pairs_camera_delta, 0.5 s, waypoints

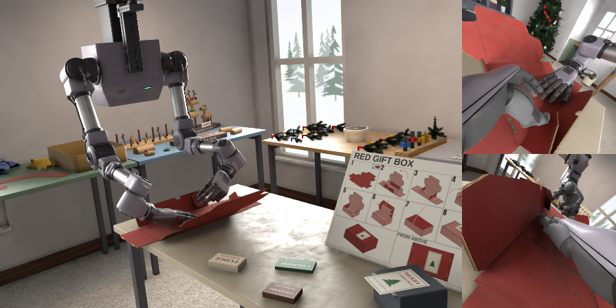R -217 291 1627, 27 89 37, 70 -45 56, 30, tips 56 104 74, 30 143 97, 5 154 102, -20 145 97, -44 123 85. L -117 167 1714, -75 67 -3, -23 -21 95, 44, tips 15 -18 124, 23 -77 125, 5 -77 125, -11 -41 66, -27 -38 60. Base. Camera 1366, -9 -97 -23

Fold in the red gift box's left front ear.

R: position x=-1 y=+5 z=+2 rotation rx=-0.9 ry=-0.1 rz=+1.7 grip=-15 thumb thumb_x=+0 thumb_y=+0 thumb_z=+0 index index_x=+0 index_y=-1 index_z=+1 middle middle_x=+0 middle_y=-12 middle_z=+11 ring ring_x=+0 ring_y=+0 ring_z=-1 little little_x=+0 little_y=+0 little_z=+0 | L: position x=+45 y=-24 z=+22 rotation rx=+0.5 ry=-0.1 rz=-2.8 grip=+1 thumb thumb_x=+1 thumb_y=+1 thumb_z=+0 index index_x=+0 index_y=+0 index_z=+0 middle middle_x=+0 middle_y=+0 middle_z=+0 ring ring_x=+0 ring_y=+0 ring_z=+0 little little_x=+0 little_y=+0 little_z=+0
